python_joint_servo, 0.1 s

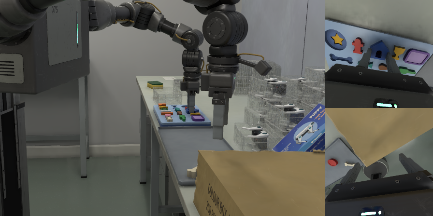R joints 110 22 -114 87 -74 19 154, 582 -206 204, 0 0 -100, 0 -100 0, 110. L joints 100 78 -125 84 -66 4 -65, 386 647 43, 0 0 -100, 32 -95 0, 41. Torso joints 687. Camera 656 -1138 452, -21 95 -22, 98 22 2
right.servo_j([1.919, 0.378, -1.995, 1.512, -1.299, 0.339, 2.683])
right.gripper.move(0.110)
left.servo_j([1.746, 1.370, -2.173, 1.473, -1.147, 0.074, -1.137])
left.gripper.move(0.041)
torso.move(0.687)

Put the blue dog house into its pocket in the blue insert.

left.servo_j([1.736, 1.367, -2.175, 1.470, -1.135, 0.075, -1.137])
left.gripper.move(0.031)
